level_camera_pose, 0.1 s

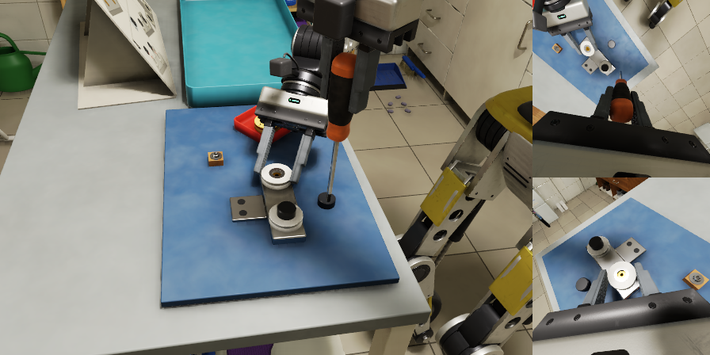R 29 481 579, -27 64 -72, -94 0 35, 47. L 90 273 461, 0 100 0, 70 0 -72, 29. Camera 530, 2 65 76, 100 -2 0
R507620395473564428406500535047 L523568365500600500570500428029

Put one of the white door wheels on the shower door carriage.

R507621395473564428406500535037 L523568365500600500570500428019
